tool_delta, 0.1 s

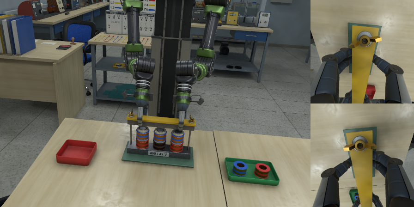R -31 564 1044, 0 100 3, 9 -3 100, 26, tips 0 -22 145, 12 21 147, -12 21 146. L 138 565 1028, 1 100 3, -10 3 -99, 26, tips 0 23 145, 12 -21 147, -12 -21 147. Base. Camera 1491, 2 42 91, 100 -5 0

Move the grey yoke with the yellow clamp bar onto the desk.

R500502460499500501486t500521491i500483494m500484494 L500498460500500500485t500479492i500516494m500516495 B500500500
